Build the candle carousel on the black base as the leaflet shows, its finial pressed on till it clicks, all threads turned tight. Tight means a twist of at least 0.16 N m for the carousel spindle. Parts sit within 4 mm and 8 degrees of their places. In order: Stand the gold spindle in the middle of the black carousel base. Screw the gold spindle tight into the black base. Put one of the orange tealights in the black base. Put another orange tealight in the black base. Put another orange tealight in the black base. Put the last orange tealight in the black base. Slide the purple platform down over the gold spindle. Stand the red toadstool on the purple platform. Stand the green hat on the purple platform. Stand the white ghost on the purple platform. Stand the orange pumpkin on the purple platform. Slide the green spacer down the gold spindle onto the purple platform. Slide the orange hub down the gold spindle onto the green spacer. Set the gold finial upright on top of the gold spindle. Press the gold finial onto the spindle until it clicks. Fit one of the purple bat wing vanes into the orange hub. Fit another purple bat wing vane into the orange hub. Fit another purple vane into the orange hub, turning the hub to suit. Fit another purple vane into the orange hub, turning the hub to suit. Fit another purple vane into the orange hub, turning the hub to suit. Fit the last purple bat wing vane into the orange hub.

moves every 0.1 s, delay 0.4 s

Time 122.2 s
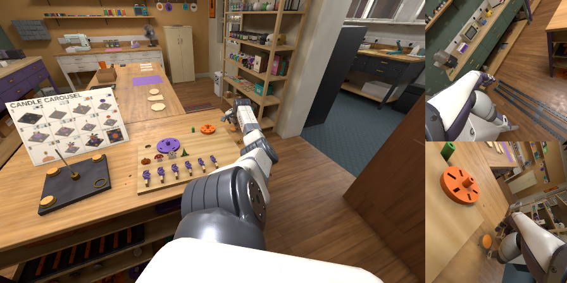C537 R531634468526594523449493586031t515515625i515579625m506543574r490540566l479539560e538594356 L362583175500600500599500484096t515512623i521394624m504394625r487393622l472396602e430580117 E419537

R500505501
hold
R500500500
hold
hold
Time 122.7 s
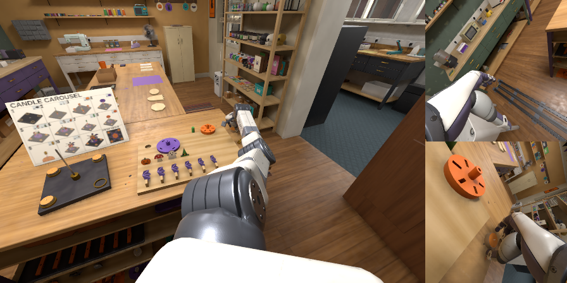C537 R532640469527593523449493585031t515515625i515579625m506543574r490540566l479539560e536595357 L362583175500600500599500484096t515512623i521394624m504394625r487393622l472396602e430580116 E419537

Rt500505500i500495500
hold
Rt500505500i500495500
Rt500505500i500495500
Rt500504500i500495500
Rt500505500i500495500
Rt500501500i500499500
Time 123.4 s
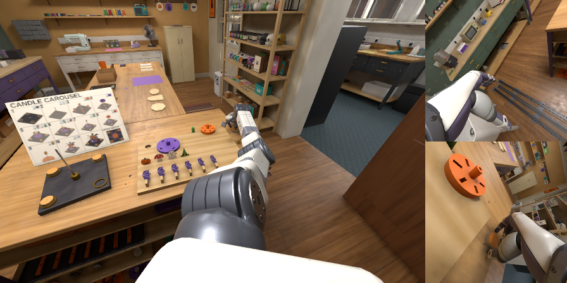C537 R532640469527593524448493585025t515519625i515575625m506543574r490540566l479539560e536595357 L362583175500600500599500484096t515512623i521394624m504394625r487393622l472396602e430580116 E419537

Rt500505499i500495499m500500499r500500499l500500499
Rt500509498i501491498m500500497r500500497l501500498
Rt501512497i502488497l501500497
R500498500m500500497r500500497
R500494500t501512498i501488498m500500497r500500497l501500497
R500489500m500500497r500500497
R500485500m500500497r500500497l500500498
R500487500t501512497m500500497r500500497l500500498
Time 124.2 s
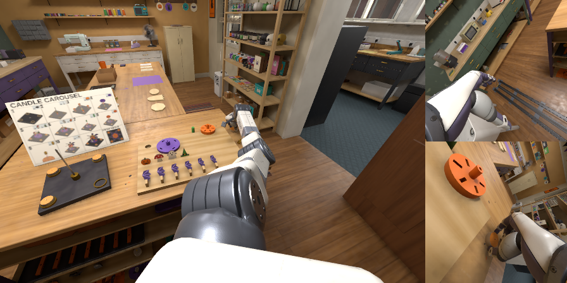C537 R532640469527593524448493585019t515523624i516571625m506543571r490540563l479539557e536595357 L362583175500600500599500484096t515512623i521394624m504394625r487393622l472396602e430580116 E419537

hold
Rm500500497r500501498l500501498
hold
hold
R490492493m500501498r499501499l500501499
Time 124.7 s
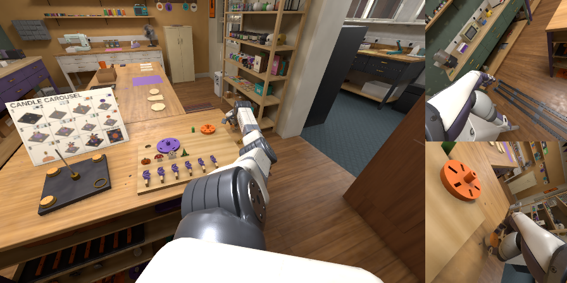C537 R532634469527593524448493585019t515523624i515571625m506543567r490540559l479539554e538594357 L362583175500600500599500484096t515512623i521394624m504394625r487393622l472396602e430580116 E419537

R478484484
R466480474500499500500
R457481468500498500500r500501499l500501499
R451485464499497500500
R447489462499497500500
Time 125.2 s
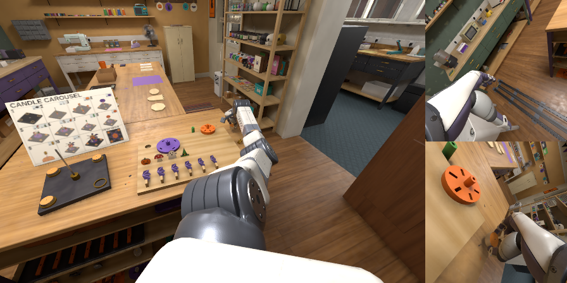C537 R527631466527593524448493585019t515523624i515571625m506544563r490541557l478541552e539596354 L362583175500600500599500484096t515512623i521394624m504394625r487393622l472396602e430580116 E419537

R446492461499497501500
R446494461499497501500e499509494
R445494460499496500500
R446494461500496500500
R446494461500496501500
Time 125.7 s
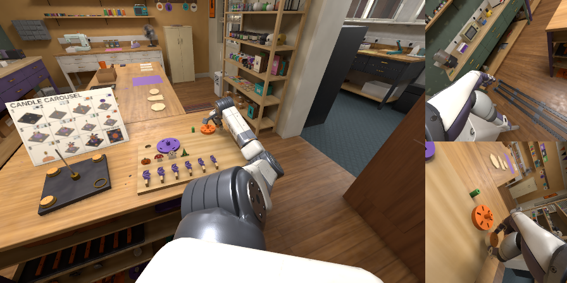C537 R503624448526593525445493583019t515523624i515571625m506544563r490542556l478542551e542604348 L362583175500600500599500484096t515512623i521394624m504394625r487393622l472396602e430580116 E419537

R445495461499496501500
R445495461499496500500
R446496462499496500500
R445497461500496500500e481494513
R446497461500496500500e479492515
